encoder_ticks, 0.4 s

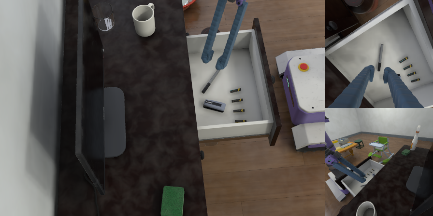R joints 8 68 121 -45 -31 -17, 660 66 593, 27 33 -90, -79 62 -1, 30. Torso joints 209. Camera 828 1018 2018, 3 -47 -88, -100 7 -7
2136,2824,3424,1539,1692,1856,30,209

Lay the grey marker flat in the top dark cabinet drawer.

2162,2723,3486,1453,1724,1921,30,209
